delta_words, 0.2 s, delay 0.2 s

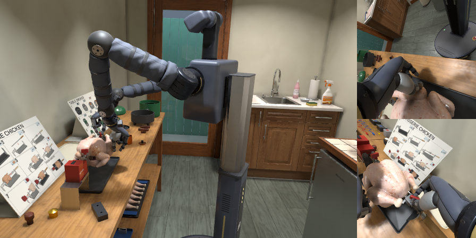R -392 439 1244, 11 97 -24, -92 0 -40, 0, tips 16 38 124, 16 56 125, 7 45 63, -10 43 56, -22 42 51. L -279 484 1143, -26 96 -2, -70 -21 -69, 10, tips 17 -29 124, 15 -65 126, 6 -44 74, -10 -40 66, -21 -39 60. Base. Camera 613, 1 27 96, 100 -4 0

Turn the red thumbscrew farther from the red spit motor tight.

R left 1t501512496i502488496m500500500r500500500l500500500 L left 7 away 1 tipaway 0 open 3t497503500i500500500m500500499r500500499l500500500 B500500500
